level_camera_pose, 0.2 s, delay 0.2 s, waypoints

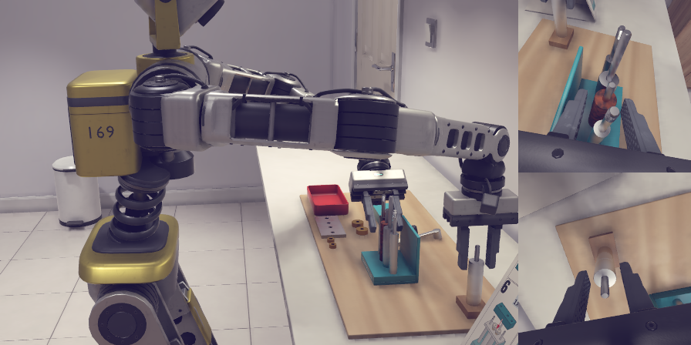R 357 479 1022, 0 100 0, -100 0 -5, 37. L 236 481 1205, 4 58 -82, -100 0 -5, 41. Base. Camera 581, -1 29 96, 100 3 0
R589620506500600500400500495037 L559620551504558418400500495041 B500500500

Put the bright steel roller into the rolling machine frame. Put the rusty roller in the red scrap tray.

R589620506500600500400500494000 L559621551505558419400500495000 B499500500
